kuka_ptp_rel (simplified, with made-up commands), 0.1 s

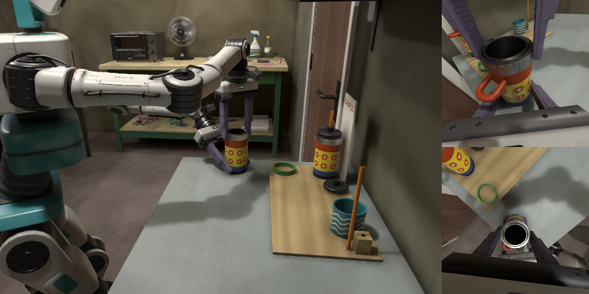R joints 83 24 -69 65 -104 103 127, 582 -181 133, 0 0 -100, -100 -3 0, 75. L joints 55 0 -61 56 -101 43 -43, 583 -187 18, 23 -79 -57, -96 -27 0, 73. Torso joints 350. Camera 75 -1028 489, 43 82 -38, 88 -47 -1

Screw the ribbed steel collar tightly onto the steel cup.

R: PTP_REL {A1 -0.35, A2 -0.05, A3 0.65, A4 0.06, A5 -0.43, A6 0.25, A7 10.91}
R: GRIP(73.1)
L: GRIP(67.1)
